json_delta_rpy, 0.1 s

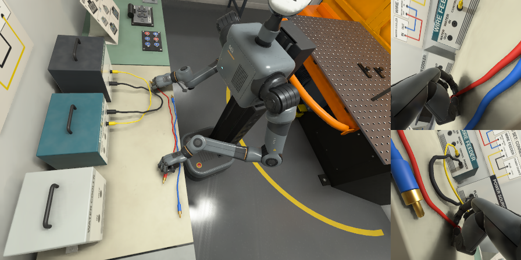R 387 -306 825, 33 -48 -81, 94 15 29, 0, tips 16 34 107, 24 53 109, 6 44 68, -13 40 60. L 501 230 824, 38 45 -81, -92 25 -30, 0, tips 16 -36 106, 24 -53 109, 6 -44 68, -13 -40 60. Base. Camera 619 465 1719, -34 -39 -86, -90 39 18

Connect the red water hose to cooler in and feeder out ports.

{"right": {"position": {"x": -0.1, "y": -0.2, "z": 2.2}, "middle": {"middle_x": 0.0, "middle_y": 0.0, "middle_z": -0.9}, "ring": {"ring_x": 0.0, "ring_y": 0.5, "ring_z": -0.9}}, "left": {"position": {"x": 0.0, "y": -0.3, "z": 1.4}, "middle": {"middle_x": 0.0, "middle_y": 0.0, "middle_z": -0.9}}}
